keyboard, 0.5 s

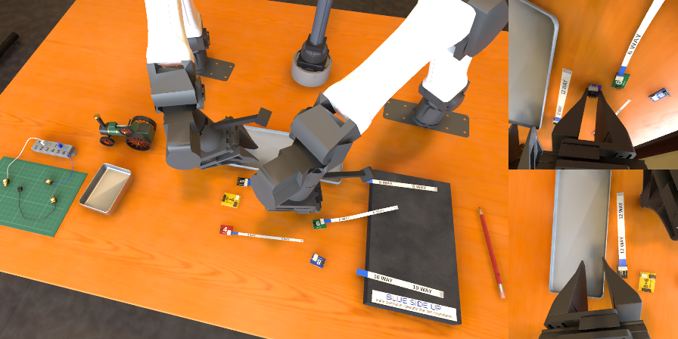R -5 579 364, 50 87 2, 4 0 -100, 31. L 97 607 252, -17 99 0, 4 1 -100, 19. Camera 620, -1 87 49, 100 1 0

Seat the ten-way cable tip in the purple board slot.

L> w3 i1 z15
